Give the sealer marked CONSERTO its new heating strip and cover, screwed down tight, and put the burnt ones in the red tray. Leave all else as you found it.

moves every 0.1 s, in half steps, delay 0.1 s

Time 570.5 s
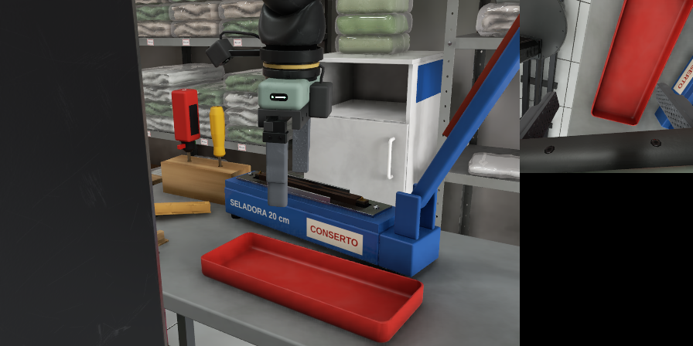C516 R505543400498600504528497596110e449442342

hold
R500496500
R500484500e500484500
R500470500e500468503
R500460500e500460500
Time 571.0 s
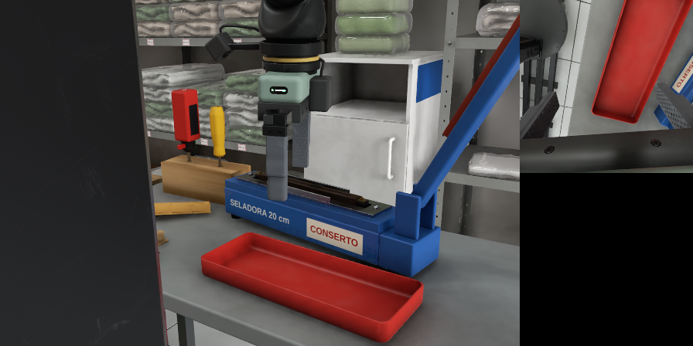C516 R505540400498600504528497596110e448441342

R500450500e499458494
R500450500e499458494
R500458500e500460500
R500464500e500460503
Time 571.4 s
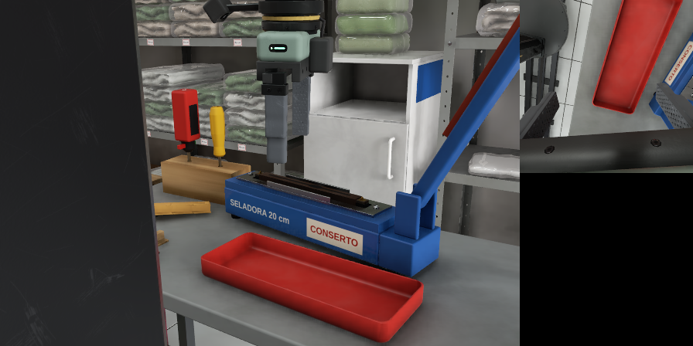C516 R505530400498600504528497596110e448432341

R500460500e500460500
R500462500e500460500
R500460500e500460500
R500462500e500460500
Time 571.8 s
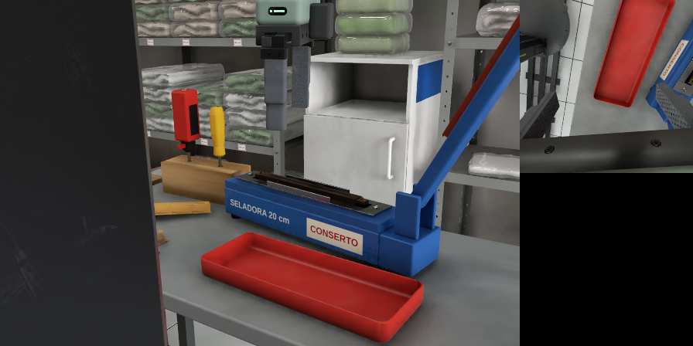C516 R505521400498600504528497596110e448423341

R500462500e499460502
R500470500e501462506
R499484502e501474506
R500496500
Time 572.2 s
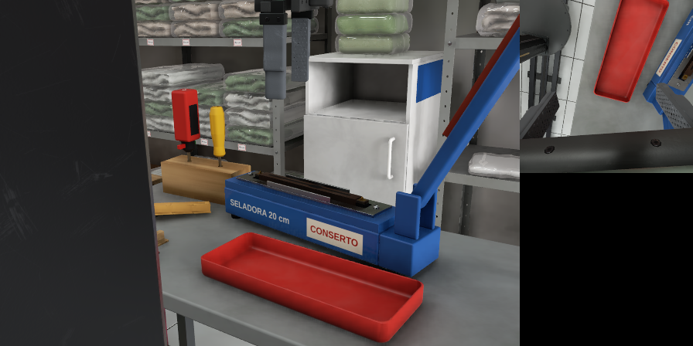C516 R505513400498600504528497596110e448414342

hold
hold
hold
hold
B502500500
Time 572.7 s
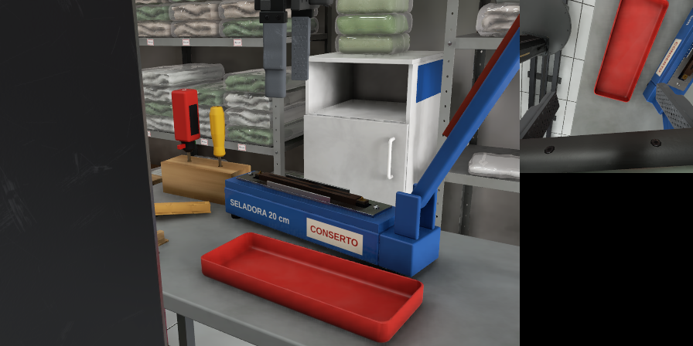C516 R505513400498600504528497596110e448413342

B510500500
B520500500
B531500500
B540500500
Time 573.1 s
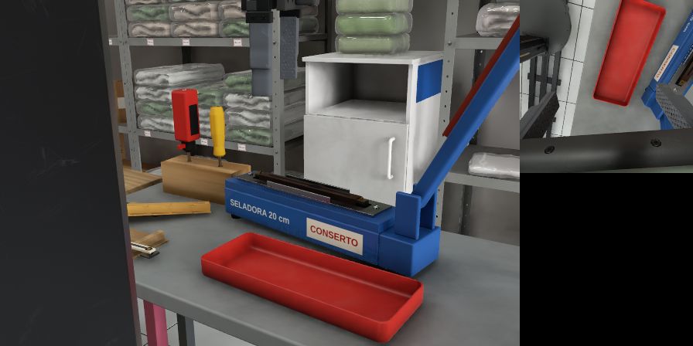C516 R500513403498600504528497596110e445413345

B548499501
B554499501
B559500500
B563500500
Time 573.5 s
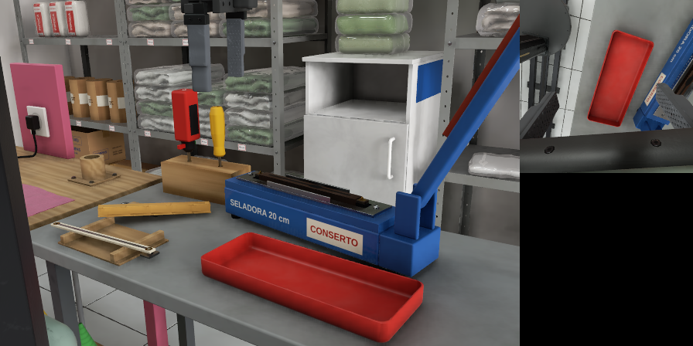C516 R482513416498600504528497596110e428413357

B565499500
B565499501
B563500501
B560499500
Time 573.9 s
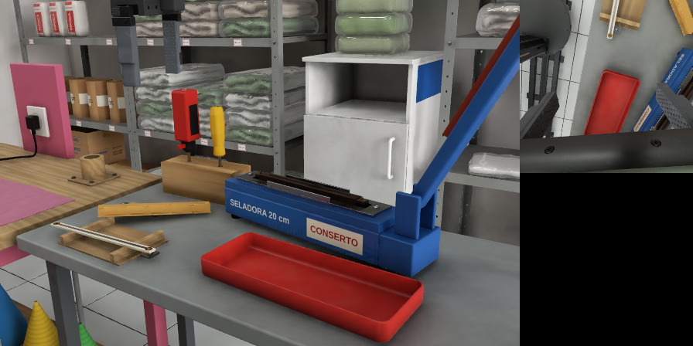C516 R458513433498600504527497596110e404413373

B555499500
B549500500
B541500500
B532500501
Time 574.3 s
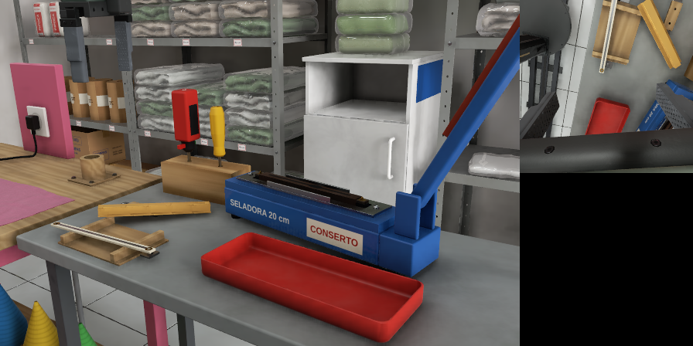C516 R438513446498600504527497596110e383413387

B522499501
B512499500
hold
hold
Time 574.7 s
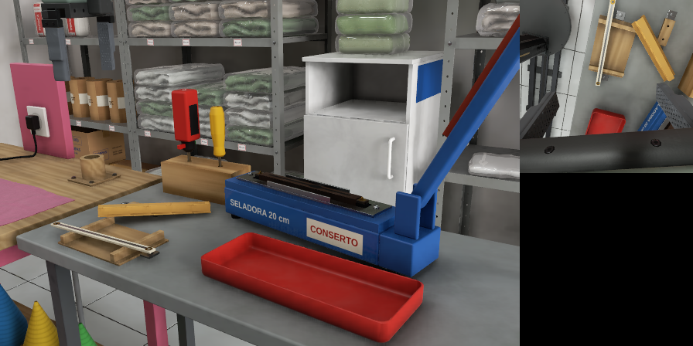C516 R431513452498600503527497596110e375413394

hold
hold
hold
hold
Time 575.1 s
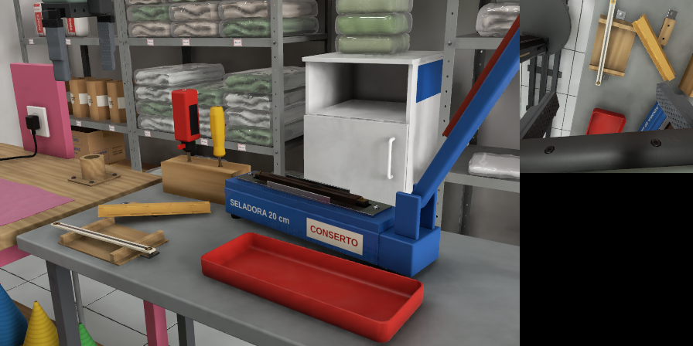C516 R431513451498600504527497596110e375413393

R499500502
B500500499
R498500503 B500500497
R496500502500498500500 B500500497
R495500504 B500500497
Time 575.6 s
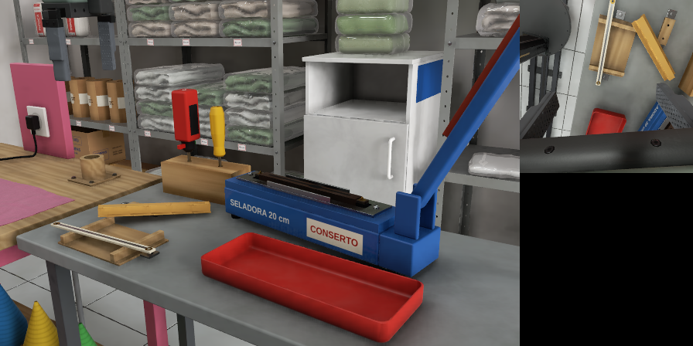C516 R432513451498600504528497596110e375413394

R495500504500498500500 B500500496
R495500504500498500500 B500500495
R492500504500498500500 B500500494
R492500504500498500500 B500500493
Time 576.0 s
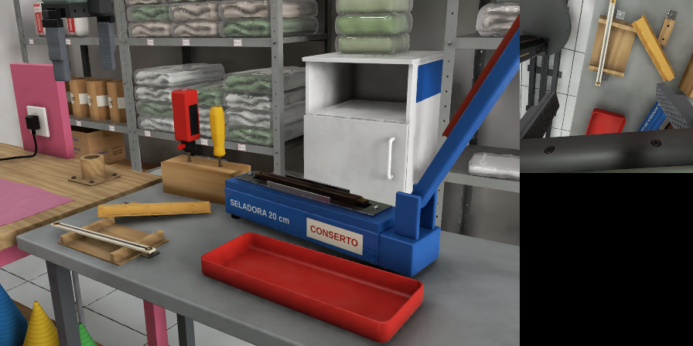C516 R431513452498600504527497596110e375413394

R492500504500496500500 B500500493
R491500506 B500500493
R490500507500496500500 B500500492
R488500509 B500500491
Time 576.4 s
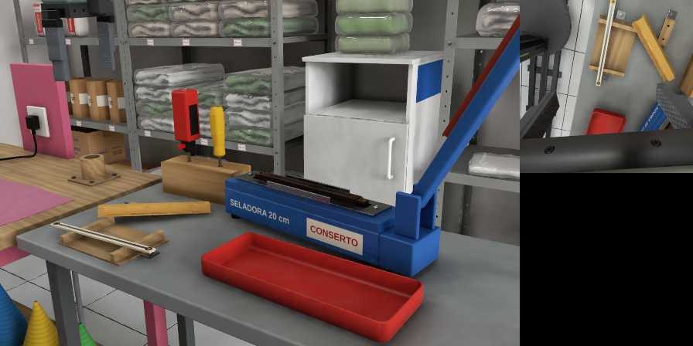C516 R431513451498600504527497596110e375413393

R488500509500496500500 B500500490
R487500508500496500500 B500500489
R487500508500496500500 B500500489
R486500509500496500500 B500500488
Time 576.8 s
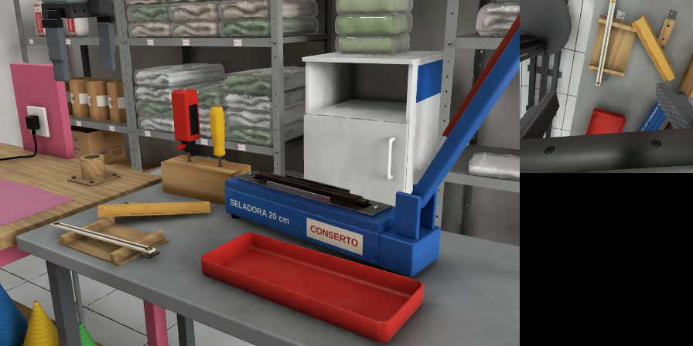C516 R431513451498600504527497596110e375412393

R484500511500494500500 B500500488
R483500510500494500500 B500500487
R483498510500494500500 B500500486
R482498511500494500500 B500500486
